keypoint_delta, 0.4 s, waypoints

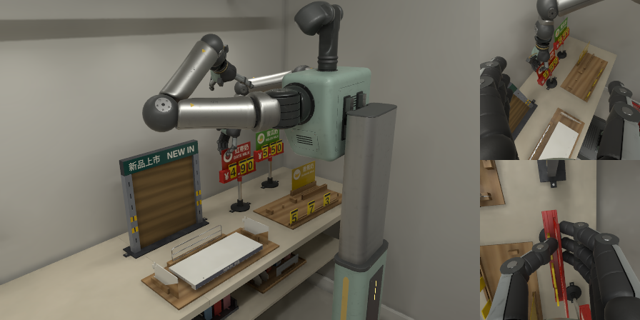R -80 582 1783, -27 96 -8, -69 -13 71, 1, tips 0 -11 145, 23 8 146, 0 8 147, -23 8 146. L -38 217 1488, 22 52 82, 95 6 -29, 126, tips 0 76 145, 23 -74 147, 0 -74 147, -23 -74 147. Base. Camera 898, -1 33 94, 100 2 0

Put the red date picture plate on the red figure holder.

R500495501504501494494499505t500496500i500506500m500506500r500506500 L500500500500500500500500500 B500500500
